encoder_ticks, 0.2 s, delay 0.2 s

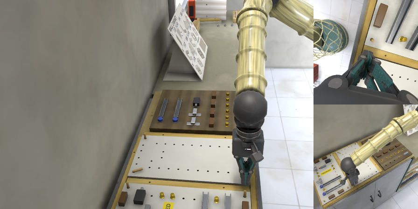R joints 125 17 64 111 -62 -68 -2, 606 88 68, 0 -1 -100, 99 -14 0, 0. Torso joints 546. Base. Camera 770 837 777, 8 -85 -52, -100 -4 -9
3468,2245,2772,3306,1345,1278,2020,0,546,0,0,2048

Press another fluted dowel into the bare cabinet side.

3469,2250,2771,3311,1344,1287,2020,0,546,0,0,2048
